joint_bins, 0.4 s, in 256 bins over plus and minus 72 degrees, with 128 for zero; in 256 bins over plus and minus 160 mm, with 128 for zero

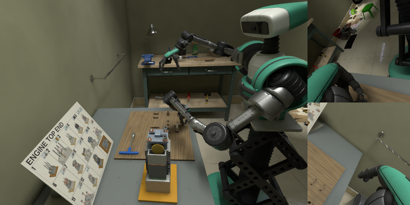R joints 92 68 -67 113 76 -78 35, 508 -245 321, 0 1 -100, 98 17 1, 96, tips 15 -13 123, 23 104 125, 6 106 125, -10 40 66, -22 39 59. L joints 49 18 -54 88 81 -92 -73, 392 -22 56, 0 0 -100, 62 78 0, 1, tips 15 -35 124, 16 -59 125, 7 -44 65, -10 -42 58, -22 -41 52. Torso joints 279. Base. Camera 355 891 646, 21 -87 -44, -98 -21 -4

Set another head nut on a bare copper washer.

128 128 128 128 128 128 128 255 128 128 128 128 128 128 128 128 128 128 128 128 128 128 128 129 128 129 129 129 126 130 0 128 128 128 128 128 128 128 128 128 128 128 128 128 128 128 128 128 128 128
